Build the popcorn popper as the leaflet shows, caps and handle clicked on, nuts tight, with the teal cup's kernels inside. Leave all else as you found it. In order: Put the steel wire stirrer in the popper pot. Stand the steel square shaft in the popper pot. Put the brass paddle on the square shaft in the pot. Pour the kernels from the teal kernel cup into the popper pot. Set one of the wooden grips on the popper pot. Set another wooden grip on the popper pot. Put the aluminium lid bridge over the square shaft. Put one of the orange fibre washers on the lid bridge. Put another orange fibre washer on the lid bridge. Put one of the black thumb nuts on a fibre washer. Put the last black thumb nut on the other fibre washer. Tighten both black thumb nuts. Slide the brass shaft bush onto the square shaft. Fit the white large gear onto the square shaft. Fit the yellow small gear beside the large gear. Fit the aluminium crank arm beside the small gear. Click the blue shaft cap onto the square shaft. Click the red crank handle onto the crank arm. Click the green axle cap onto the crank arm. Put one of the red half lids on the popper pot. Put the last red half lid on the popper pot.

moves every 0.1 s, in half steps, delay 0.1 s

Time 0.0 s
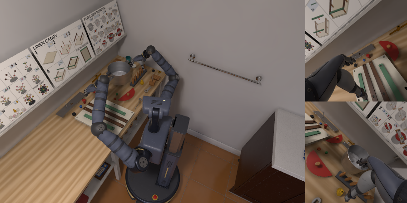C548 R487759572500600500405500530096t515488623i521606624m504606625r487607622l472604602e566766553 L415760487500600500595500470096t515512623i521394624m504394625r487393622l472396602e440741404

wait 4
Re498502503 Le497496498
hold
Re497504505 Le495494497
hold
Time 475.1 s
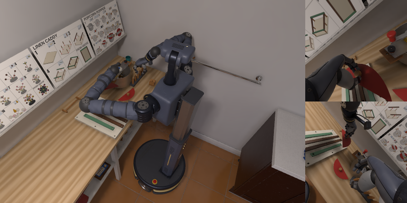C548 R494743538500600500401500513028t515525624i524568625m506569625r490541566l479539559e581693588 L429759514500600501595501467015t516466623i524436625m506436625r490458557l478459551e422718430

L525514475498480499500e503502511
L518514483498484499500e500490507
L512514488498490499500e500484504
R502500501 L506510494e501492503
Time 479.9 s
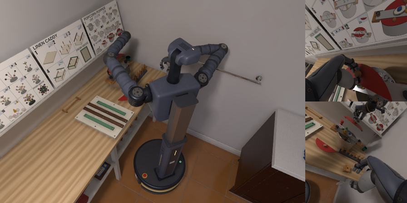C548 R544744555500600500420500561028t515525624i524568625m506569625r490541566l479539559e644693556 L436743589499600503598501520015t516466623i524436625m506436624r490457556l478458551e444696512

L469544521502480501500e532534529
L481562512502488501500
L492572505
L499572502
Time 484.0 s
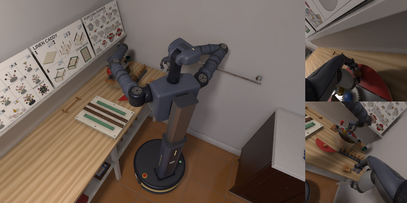C548 R544744555500600500420500561028t515525624i524568625m506569625r490541566l479539559e644693556 L430775593497600507593501536015t515466623i524436625m506436624r490457556l478458551e450715518

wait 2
Lt500490497i499505499m500505498
Lt499500500i500501500m500501500
Lt500501500i500499500m500499500
Lt500502500i500497500m500497500
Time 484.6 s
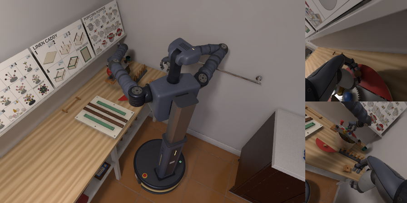C548 R544744555500600500420500561028t515525624i524568625m506569625r490541566l479539559e644693556 L430775592497600507593501536016t515467624i524435625m505436624r490457556l478458551e450715518

Lt500503500i500496500m500496500
Lt500507500i500494500m500494500r500501502l500501501
Lt500507500i500497500m500496500r500500504l501502505
Lr500501503l500501503
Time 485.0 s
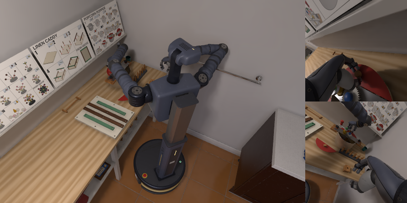C548 R544744555500600500420500561028t515525624i524568625m506569625r490541566l479539559e644693556 L430775592497600507593501536028t515473624i524430625m505430624r490458557l478459552e450715518

Lt500503501m501499501r500502506l501501505
Li500499501
Li500499500r500499503l501501504
Lr500500502
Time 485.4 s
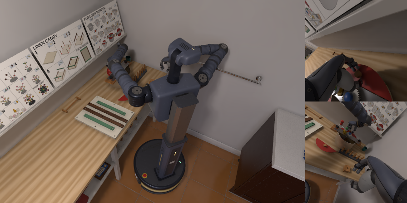C548 R544744555500600500420500561028t515525624i524568625m506569625r490541566l479539559e644693556 L430775592497600507593501536034t515477625i524429626m506428625r490459564l479460558e450715518

Lr500500502
hold
hold
R486496496500496500500 L501486498r500501501
R471490494500492500500 L500468496e495474497
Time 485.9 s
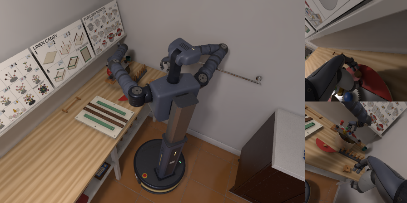C548 R544744555500600500420500560028t515525624i524568625m506569625r490541566l479539559e643693556 L430774592497600507593501536034t515478625i524429625m506428625r490460566l479461559e450714518

R452490489500486500500 L499448490500504500500
R437492484500480500500t500495500i500505500m500504500 L501436479500508500500
R421494479500476500500t500494500i500506500m500505500 L505426461498514499500
R412496479500474500500e415478532 L507424443498520499500
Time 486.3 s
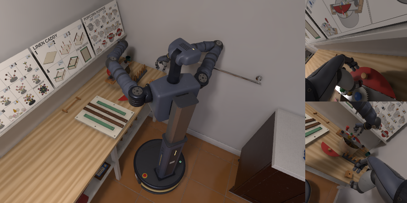C548 R533742552500600500414500550033t515523624i524571625m506571625r490541566l479539559e635690560 L430763589496600507595501532034t515478625i524429625m506428625r490460566l479461559e446708515

R418506480500476500500e420484526 L508430425497526498500
R429518482502480501500 L510440412497530498500
R432538484501480503500 L512454404496534500500e432464404
R431556483499478502500 L514462401496536500500e441472405
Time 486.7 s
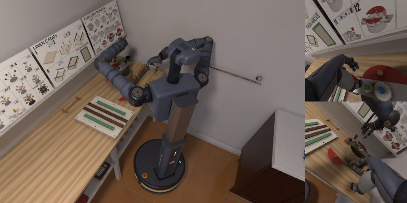C548 R514746548500600500406500533040t515519624i524574625m506574625r490541566l479539559e613688568 L432748570498600506600501509034t515478625i524429625m506428625r490460566l479461559e428696495

R428566484500478500500 L515466399494536499500e448480402
R423570483500478500500 L514468398494536499500e455488402
R422570482501478503500 L514470398494536499500e460496400
R424570482501478503500 L513474400496536500500e466504399
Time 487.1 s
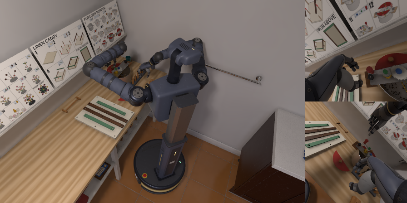C548 R498761544501600500401501517040t515519624i524574625m506574625r490541566l479539559e595696572 L435741548499600504598501482034t515478625i524429625m506428625r490460566l479461559e418693474

R426570483502476501500 L513486402496536500500e471512398
R425570484500476500500 L514498405496534500500e477524401
R425568484499478502500 L513508414496530500500e483528410
R430564485501480503500 L510512426496526500500e488528417
